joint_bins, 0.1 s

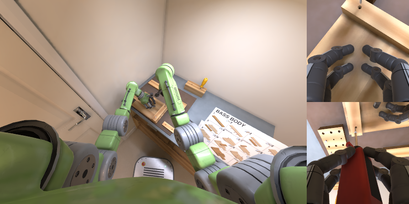R joints -24 0 68 50 40 -139 21, 553 -45 217, 23 -13 -96, 63 78 4, 11, tips 20 -11 144, 18 16 145, -18 25 146, -18 -22 145. L joints 0 5 56 22 66 -102 28, 559 58 53, 1 -56 -83, -100 0 -1, 12, tips 18 14 146, 18 -14 146, -18 -15 146, -18 14 146. Torso joints 812. Base. Camera 100 7 796, 55 5 -83, 10 -100 0

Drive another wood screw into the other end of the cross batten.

128 128 127 128 127 129 127 0 128 128 128 128 128 128 128 128 128 128 128 128 128 128 128 128 128 128 128 25 128 128 128 128 128 128 128 128 128 128 128 128 128 128 128 128
